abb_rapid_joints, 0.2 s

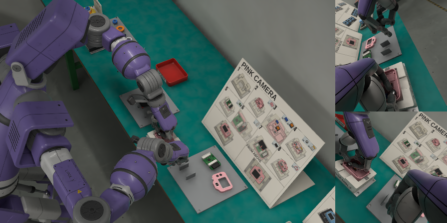R joints 97 92 -73 130 67 -50 32, 439 -311 76, 0 1 -100, 97 24 0, 0, tips 21 44 80, 17 48 125, 6 44 75, -10 40 66. L joints 119 6 -97 87 82 -56 11, 470 -152 35, -5 17 -98, -30 94 17, 2, tips 18 -33 107, 18 -58 108, 7 -43 70, -10 -40 63. Torso joints 343. Base. Camera -6 -1117 1437, 30 57 -76, 89 -46 0
T_ROB_R: MoveAbsJ [96.7,92.3,-72.6,130.1,66.9,-49.7,32.0], vmax, fine, tool0;
T_ROB_R: g_MoveTo 0.0;
T_ROB_R: Set_thumb [21.2,43.9,80.3];
T_ROB_R: Set_index [17.2,47.9,124.6];
T_ROB_R: Set_middle [5.9,44.0,74.7];
T_ROB_R: Set_ring [-9.9,40.2,66.4];
T_ROB_L: MoveAbsJ [119.0,5.9,-97.0,87.2,82.0,-56.0,11.0], vmax, fine, tool0;
T_ROB_L: g_MoveTo 2.2;
T_ROB_L: Set_thumb [18.0,-33.3,106.5];
T_ROB_L: Set_index [18.3,-57.6,108.2];
T_ROB_L: Set_middle [6.8,-43.3,70.0];
T_ROB_L: Set_ring [-10.0,-40.3,63.1];
Set_torso [342.7];
Set_base [0.0,0.0,0.0];

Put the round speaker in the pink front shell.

T_ROB_R: Set_thumb [21.3,44.0,80.5];
T_ROB_R: Set_index [16.6,47.9,124.6];
T_ROB_R: Set_middle [5.8,43.4,75.1];
T_ROB_R: Set_ring [-10.2,40.2,66.7];
T_ROB_L: g_MoveTo 1.1;
T_ROB_L: Set_middle [6.7,-43.3,69.9];
T_ROB_L: Set_ring [-10.0,-40.3,63.8];
Set_base [-0.2,0.2,0.0];
